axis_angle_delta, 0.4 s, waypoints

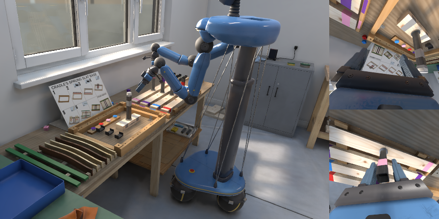R 605 115 176, 0 0 -100, 71 -71 0, 44. L 386 475 201, 44 38 -82, -65 76 0, 94. Base. Camera -824 1576 790, 60 -68 -41, -73 -68 7

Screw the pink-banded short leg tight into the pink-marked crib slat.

right position: 0.0 0.0 0.1; rotation: 0.00 0.00 1.00 46.7
left position: 0.0 0.0 0.0
base: 0.0 0.0 0.0
